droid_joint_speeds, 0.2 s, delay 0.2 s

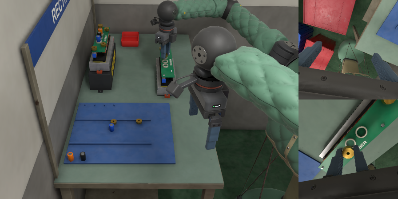R joints 107 93 -91 128 -80 103 -96, 500 -526 146, 0 1 -100, -74 -68 0, 23. L joints 135 50 -104 114 -56 97 -117, 607 208 368, 0 0 -100, 0 -100 0, 110. Torso joints 507. Base. Camera 853 729 876, -17 -77 -61, -98 21 2

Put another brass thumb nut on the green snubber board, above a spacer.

[0.04, 0.25, -0.04, -0.06, -0.07, 0.03, -1.39, 1.00, 0.00, 0.00, 0.00, -0.01, 0.00, 0.00, -0.01, 0.00, -0.003, 0.000, 0.000, 0.00]
